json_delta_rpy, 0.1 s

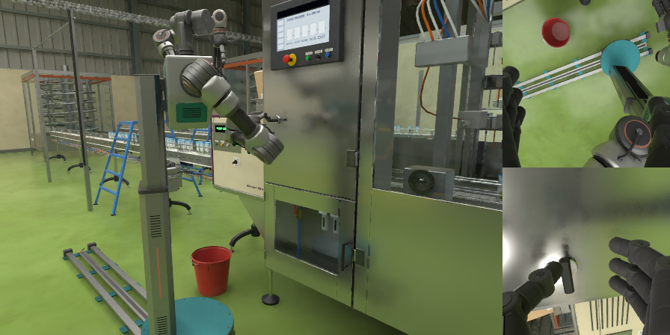R 478 179 1162, 89 42 -15, -13 -7 -99, 47, tips 0 -34 145, 23 32 147, 0 31 147, -23 31 147. L 276 398 1506, 0 0 -100, 0 -100 0, 126, tips 0 76 145, 23 -74 147, 0 -74 147, -23 -74 147. Base. Camera -95 -1478 1248, 27 95 -17, 96 -28 -2

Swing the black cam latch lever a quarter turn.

{"right": {"position": {"x": 0.1, "y": -0.1, "z": 8.2}}, "left": {"position": {"x": 0.0, "y": 0.0, "z": 8.2}}}
